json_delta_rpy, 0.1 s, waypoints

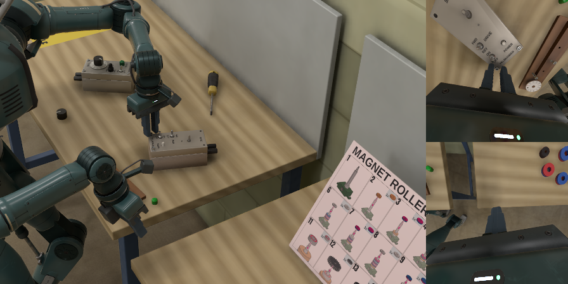R 466 -315 146, 36 9 -93, 71 -67 21, 0. L 423 108 87, 0 0 -100, -71 -71 0, 15. Base. Camera 687 -1362 1247, -5 78 -63, 100 8 2

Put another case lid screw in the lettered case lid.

{"right": {"position": {"x": -0.1, "y": 0.0, "z": 0.2}, "rotation": {"roll": 0.4, "pitch": -0.2, "yaw": -0.1}}, "left": {"position": {"x": -4.8, "y": -3.3, "z": 13.0}, "rotation": {"roll": 0.1, "pitch": 0.0, "yaw": -0.3}}, "base": {"forward": 0.5, "left": -0.5, "turn_left": 0.0}}
